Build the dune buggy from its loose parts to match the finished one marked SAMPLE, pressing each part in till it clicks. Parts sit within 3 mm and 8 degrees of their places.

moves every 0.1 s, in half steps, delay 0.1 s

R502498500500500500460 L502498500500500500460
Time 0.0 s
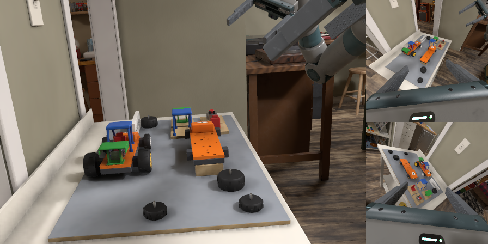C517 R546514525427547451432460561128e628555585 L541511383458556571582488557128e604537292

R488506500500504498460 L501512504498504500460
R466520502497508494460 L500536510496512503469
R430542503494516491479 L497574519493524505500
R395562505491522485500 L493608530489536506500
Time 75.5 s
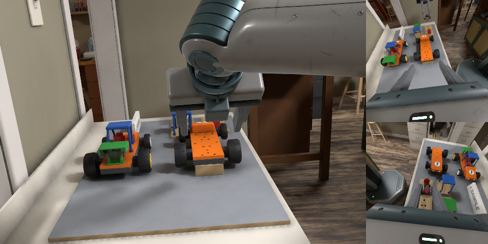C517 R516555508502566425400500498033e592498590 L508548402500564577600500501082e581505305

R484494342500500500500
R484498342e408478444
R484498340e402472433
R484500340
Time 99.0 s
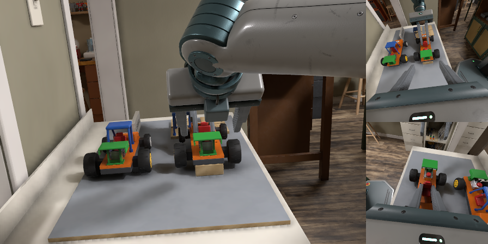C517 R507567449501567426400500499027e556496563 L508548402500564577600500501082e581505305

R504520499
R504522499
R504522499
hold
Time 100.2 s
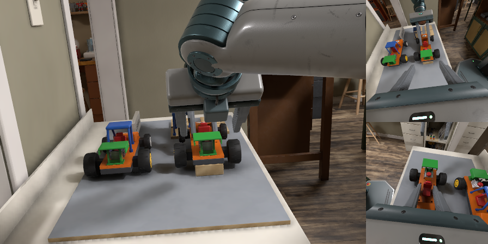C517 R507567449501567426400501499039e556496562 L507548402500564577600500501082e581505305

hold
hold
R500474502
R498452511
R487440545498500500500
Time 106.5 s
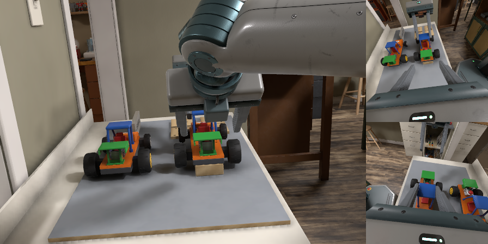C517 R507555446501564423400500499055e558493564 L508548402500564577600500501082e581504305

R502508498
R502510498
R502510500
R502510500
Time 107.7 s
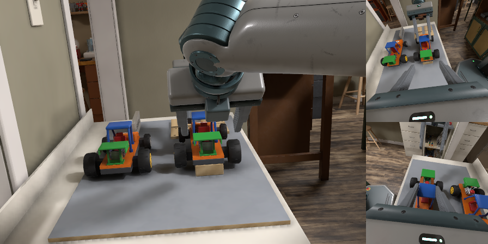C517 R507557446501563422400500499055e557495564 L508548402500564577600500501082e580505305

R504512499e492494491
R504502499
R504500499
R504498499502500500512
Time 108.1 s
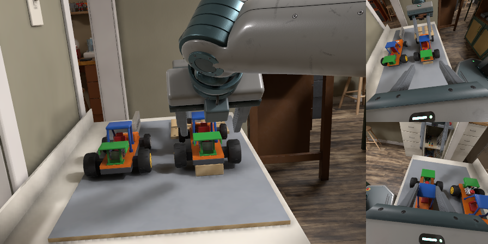C517 R507557446501563422400500499055e557494564 L507548402500564577600500501082e580504305

hold
hold
hold
hold
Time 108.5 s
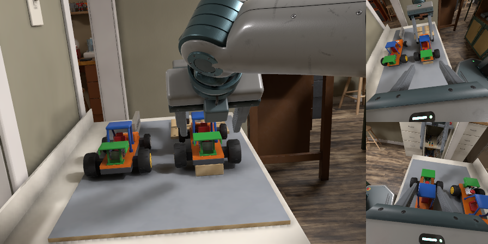C517 R507557446501563423400500499067e557494564 L508548402500564577600500501082e581504305

hold
R502480500
R501458506
R500430526
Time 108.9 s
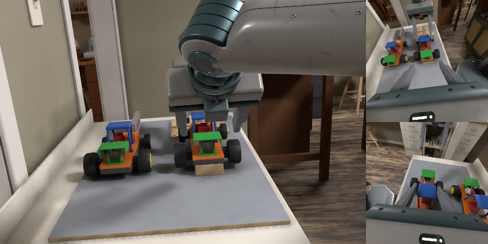C517 R507555446501563423400500499067e558493564 L507548402500564577600500501082e581504305

R502412550
R501404571
R502406577
R503424568e537478530
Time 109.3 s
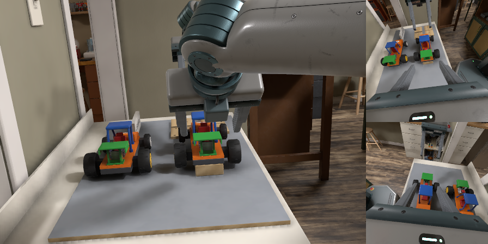C517 R507541455500563423400500499067e563489569 L508548402500564577600500501082e581504305

R502442550
R503468528
hold
hold
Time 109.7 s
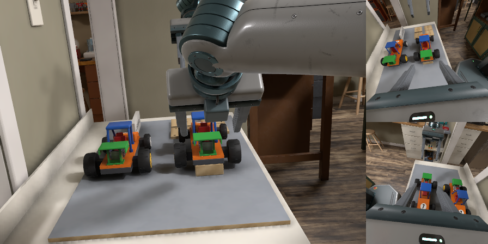C517 R507532463501563423400500499067e569486574 L508548402500564577600500501082e581504305

hold
hold
hold
R504498497
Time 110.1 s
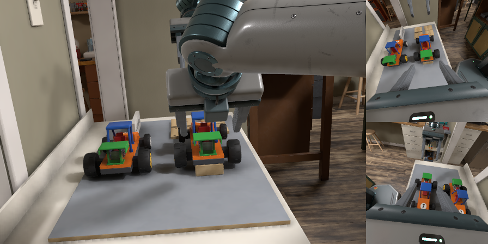C517 R507532463501563423400500499067e569486574 L508548402500564577600500501082e581504305

hold
hold
hold
hold
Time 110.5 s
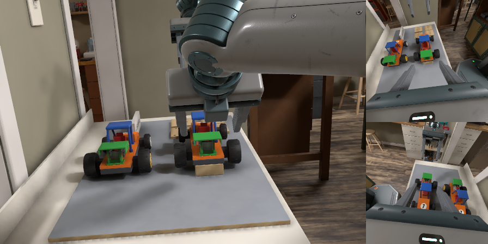C517 R507532463501563423400500499067e569486574 L508548402500564577600500501082e581504305

done
